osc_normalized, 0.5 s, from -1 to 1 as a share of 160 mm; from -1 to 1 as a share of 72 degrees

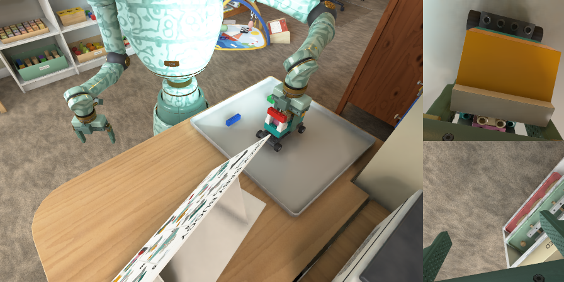R 372 -294 676, 0 0 -100, 0 100 0, 110. L 435 407 857, 1 0 -100, 75 66 1, 63. Base. Camera 1057 169 1440, -67 0 -74, -2 100 1

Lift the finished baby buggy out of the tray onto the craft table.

[0.000, 0.000, 0.000, 0.000, 0.000, 0.000, -1.00, 0.125, -0.539, 0.140, 0.000, 0.000, 0.000, -0.04, 0.000, 0.000, 0.000]
